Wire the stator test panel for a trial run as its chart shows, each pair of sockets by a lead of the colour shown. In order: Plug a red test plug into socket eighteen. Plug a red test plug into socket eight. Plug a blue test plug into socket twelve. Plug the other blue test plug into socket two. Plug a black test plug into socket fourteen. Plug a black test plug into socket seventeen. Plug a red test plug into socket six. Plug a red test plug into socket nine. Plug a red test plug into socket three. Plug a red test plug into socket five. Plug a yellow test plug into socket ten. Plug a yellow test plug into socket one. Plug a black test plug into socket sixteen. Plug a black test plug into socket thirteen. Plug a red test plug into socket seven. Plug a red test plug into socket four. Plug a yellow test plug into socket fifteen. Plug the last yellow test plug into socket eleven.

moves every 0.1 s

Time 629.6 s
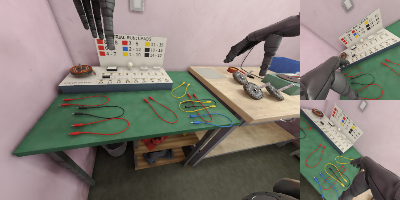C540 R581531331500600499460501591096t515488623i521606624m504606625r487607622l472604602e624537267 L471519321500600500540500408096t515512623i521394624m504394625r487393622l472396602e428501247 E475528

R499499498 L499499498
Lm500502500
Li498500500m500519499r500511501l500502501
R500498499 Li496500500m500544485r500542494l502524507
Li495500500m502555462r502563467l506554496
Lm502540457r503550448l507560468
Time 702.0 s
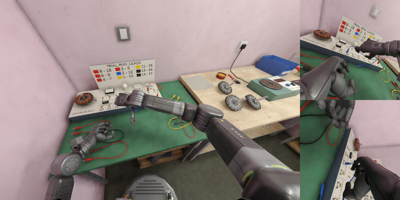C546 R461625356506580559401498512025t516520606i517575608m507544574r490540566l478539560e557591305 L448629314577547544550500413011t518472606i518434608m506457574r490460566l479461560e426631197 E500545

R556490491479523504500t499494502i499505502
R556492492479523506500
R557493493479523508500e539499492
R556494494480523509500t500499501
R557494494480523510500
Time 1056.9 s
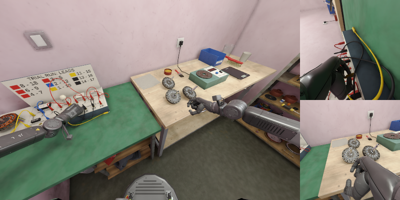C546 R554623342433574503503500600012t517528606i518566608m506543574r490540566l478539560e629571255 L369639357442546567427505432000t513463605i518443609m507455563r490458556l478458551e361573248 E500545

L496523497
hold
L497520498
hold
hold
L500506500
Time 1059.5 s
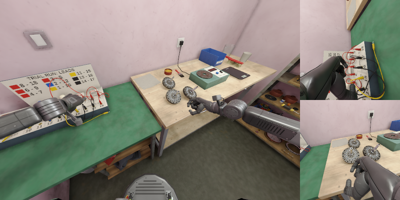C546 R555623342433574502503500600012t517528606i518566608m506543574r490540566l478539560e630571254 L391616342444580521467502405035t516485609i515414609m507457574r490460566l479461560e361565249 E500545

L552505508494477481500t499505506i500502506
L550512512495477480500t499505507i500498508
L548515515497477479500t500505508i500498507
L545521517499477479500t500503505i500497506
L542526519501477480500t501504506i501496506
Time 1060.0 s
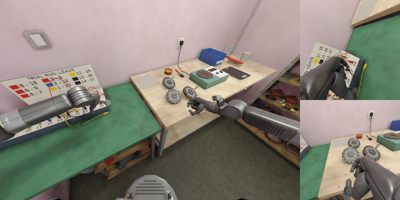C546 R555623342433574502503500600012t517528606i518566608m506543574r490540566l478539560e630571253 L417623346472596497506499400044t515493620i515412621m507457574r490460566l479461560e371574271 E500545

L535532520502477480500i500496505
L528538519504477480500t500507504i500495503e520525517
L519542516506477480500t502504502i500498501e515525508
L511541512508477481500t501505501i500496500e510525499
L504534508508479483500t499504500e505521494
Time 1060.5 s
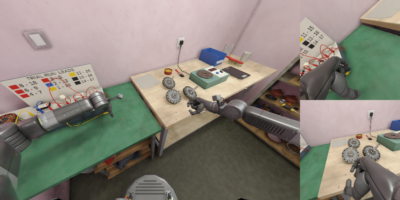C546 R554623342433574502503500600012t517528606i518566608m506543574r490540566l478539560e630571253 L431642355506600500544497410054t517500625i515406625m507457574r490460566l479461560e380586279 E500545

L500524504507483486500t498507500i500493500
L499514502505489491500
L499507501
hold
hold
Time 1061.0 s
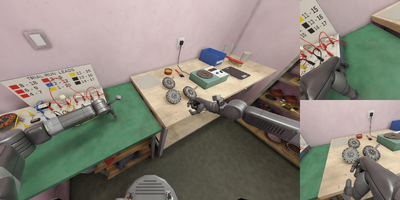C546 R555623342433574502503500600012t517528606i518566608m506543574r490540566l478539560e630571253 L431649357519598508558496419064t515507625i515400626m507457574r490460566l479461560e381591277 E500545

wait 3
L499499499
hold
L499499499
hold
hold
L499500499501500500500
L496504499
L493508499501499500500
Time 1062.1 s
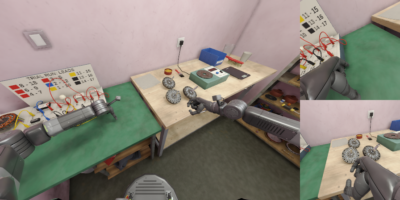C546 R554623342433574502503500600012t517528606i518566608m506543574r490540566l478539560e630571253 L430650357519598509558497418064t515507625i515400626m507457574r490460566l479461560e380591276 E500545

L492509499
L493506498
L493502496
L493500494
L492500491
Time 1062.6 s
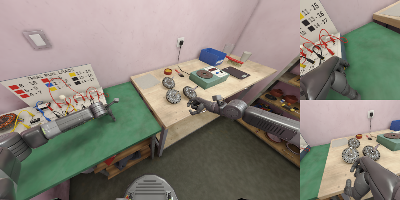C546 R554623342433574502503500600012t517528606i518566608m506543574r490540566l478539560e629571253 L428653356519598510558497418064t515507625i518400626m507457574r490460566l479461560e379591274 E500545

L493500488i497498499
L495500484i497498499
L496499482i493500499
L491499488
L489498500i498499500
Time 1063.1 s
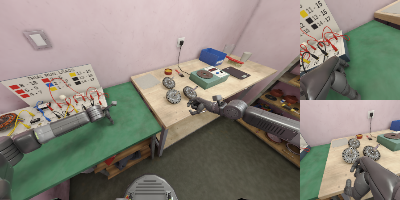C546 R555622342433574502503500600012t517528606i518566608m506543574r490540566l478539560e630571253 L425653351519598510558497419063t515507624i514402626m507457574r490460566l479461560e376590270 E500545

L485499505
L485499503i501498500
L485500498
L487500494
L492499490i500496499
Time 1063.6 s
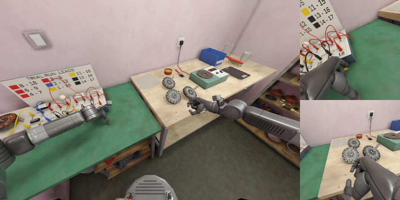C546 R555623342433574502503500600012t517528606i518566608m506543574r490540566l478539560e630571253 L419653350519598510558497419063t515507625i515402626m507457574r490460566l479461560e373588267 E500545

L498499485i500495499
L503499481i500497499
L507500477i500499500
L509499475e494495491
L510499474
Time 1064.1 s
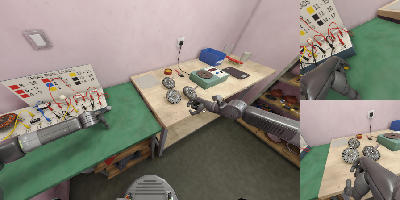C546 R555623342433574502503500600012t517528606i518566608m506543574r490540566l478539560e630571253 L421653340519598510558497419064t515507624i515399625m507457574r490460566l479461560e371587262 E500545

L509499475
L509500476
L508500481
L505499486
L502495494
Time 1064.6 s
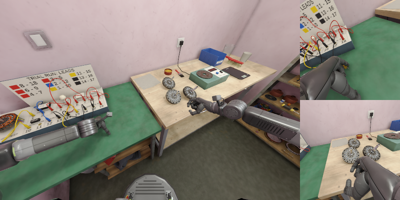C546 R555623342433574502503500600012t517528606i518566608m506543574r490540566l478539560e630571254 L425653331519598510559497419064t515507624i515399625m507457574r490460566l479461560e369587259 E500545

L500490499t501498500i500503500
L500486502t501493500i500508500
L499485501t501490499i500512497
L499489502501500499500t500490495i500512492
L498494502501500498500t499490490i500512485
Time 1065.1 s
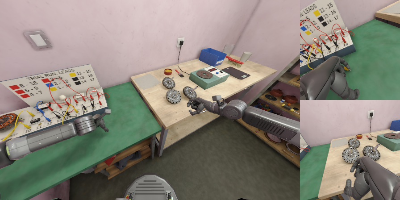C546 R555623342433574502503500600012t517528606i518566608m506543574r490540566l478539560e630571254 L425647332519598510558497419044t516495622i515415620m507457574r490460566l479461560e368585259 E500545

L498497503502500497500t500488484i501511486
L497498503503500497500t501489487i501510491
L497498504504500496500t501488492i501510497
L496498504504500496500t501490497i501506499
L496498505504500495500t501490499i501506500
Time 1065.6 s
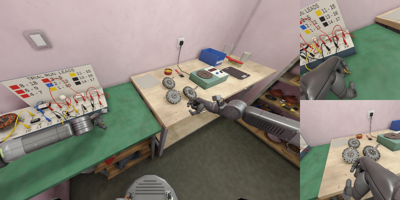C546 R555623342433574502503500600012t517528606i518566608m506543574r490540566l478539560e630571254 L423646334525595515558498419018t517477607i517430608m507457574r490460566l479461560e367583256 E500545

L496498505505500495500t500497499i500502499
L496499505505500495500t500495497i501510496m500500498r500500498l500500498
L496501505505500495500t500503500i500502500m499500500r499500500l500501500
L496502506505500495500t501499500r500500501
L496503506505500495500t501496499i501504499m499500500r500499500l500501500
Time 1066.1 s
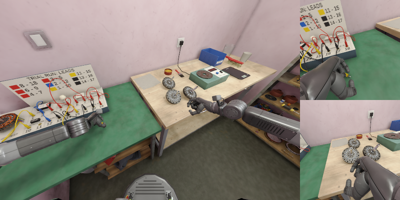C546 R555623342433574502503500600012t517528606i518566608m506543574r490540566l478539560e630571254 L422647337534591523558499419012t517473606i517435607m506457574r490460566l479461560e365582253 E500545

L496504505504500495500t501486495i502514494m500500497r500500497l500500498
L496504505504499495500t500499500i500501500m500500501r499500500l500499500
L497503504503500496500t500504502i499493503r500500501
L498502503503500497500r500500502
L498502502502500498500i499496501
